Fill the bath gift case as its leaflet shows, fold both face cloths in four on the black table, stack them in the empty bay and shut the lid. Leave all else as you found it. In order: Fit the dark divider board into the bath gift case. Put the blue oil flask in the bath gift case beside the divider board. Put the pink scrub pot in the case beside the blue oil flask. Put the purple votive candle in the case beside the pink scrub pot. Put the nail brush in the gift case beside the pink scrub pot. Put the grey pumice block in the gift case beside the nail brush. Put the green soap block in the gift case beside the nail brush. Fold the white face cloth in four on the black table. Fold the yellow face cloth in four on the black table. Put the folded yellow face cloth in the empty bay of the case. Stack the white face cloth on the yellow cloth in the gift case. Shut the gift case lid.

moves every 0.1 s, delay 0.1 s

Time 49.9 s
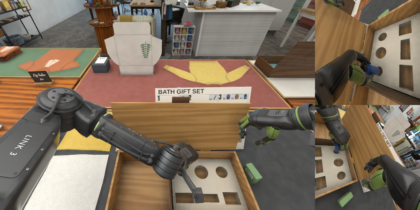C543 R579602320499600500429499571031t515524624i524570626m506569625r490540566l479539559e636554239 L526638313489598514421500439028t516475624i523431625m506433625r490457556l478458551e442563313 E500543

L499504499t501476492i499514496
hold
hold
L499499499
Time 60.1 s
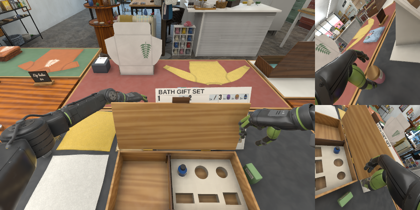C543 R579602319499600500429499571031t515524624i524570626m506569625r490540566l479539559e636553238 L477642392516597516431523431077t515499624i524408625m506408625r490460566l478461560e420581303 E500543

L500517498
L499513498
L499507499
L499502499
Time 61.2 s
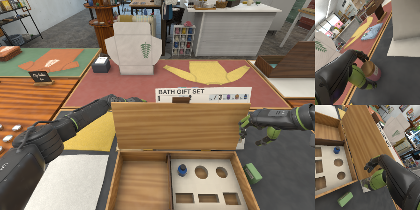C543 R579602319499600500429499571031t515524624i524570626m506569625r490540566l479539559e636553238 L477649392516597516431523431074t515498624i524409625m506409625r490460566l478461560e423585303 E500543

Lt500488500i500512500m500512500
Lt500498500i500501500m500501500
Lt500492500i499504500m500503500r500500499l501500499
Lt501483497i499508499m500507498r500500497l501500497
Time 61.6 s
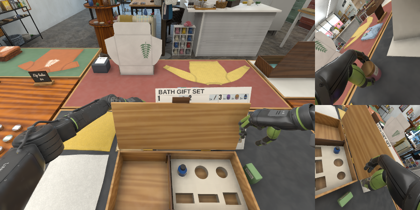C543 R579602319499600500429499571031t515524624i524570626m506569625r490540566l479539559e636553238 L477649392516597516431523431051t515486624i524420626m506420625r490460566l479461560e423585303 E500543

Lt501474495i499513498m500513497
Lr500500497
Lt502475494i499515498m500514497r500500497l501500497
hold
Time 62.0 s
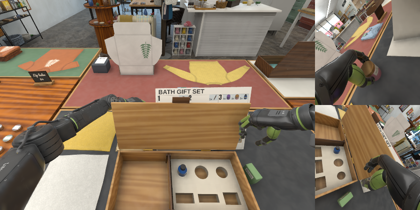C543 R579602319499600500429499571031t515524624i524570626m506569625r490540566l479539559e636553238 L477649392516597516431523431047t515483624i524422625m507422625r490460562l479461556e423585303 E500543

Lr500500497
Lt502474494r500499497l500500498
hold
Lt502476495i498512498m499512498r500499497l500499498
Lt502477495m499511498
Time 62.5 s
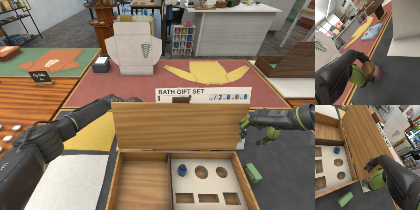C543 R579602319499600500429499571031t515524624i524570626m506569625r490540566l479539559e636553238 L477649392516597516431523431047t515484624i524422625m507422625r490459558l479461553e423585303 E500543

L499499498t502478496r499499498
Lt502479496i499511499m500510498l500499499
Lr499499499
Lr500498499
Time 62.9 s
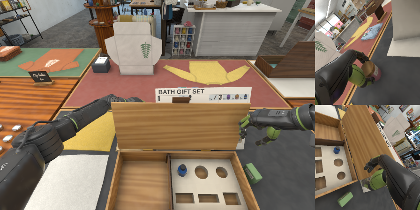C543 R579602319499600500429499571031t515524624i524570626m506569625r490540566l479539559e636553238 L477649392516597516431523431047t515484624i524422626m506422625r490458556l479459551e423585303 E500543

Lt501480496i499511498l500499499
L500498498
L499494498
L499487499
L499474499e490483504
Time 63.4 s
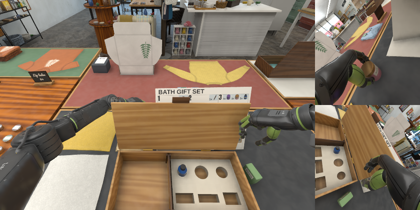C543 R579602319499600500429499571031t515524624i524570626m506569625r490540566l479539559e636553238 L477647391516597516431523431047t515484624i524422625m506422625r490457556l478458551e421584303 E500543

L500463500t502479496e488476505
L499454503e490473505
L499450507
L500447512500501499500
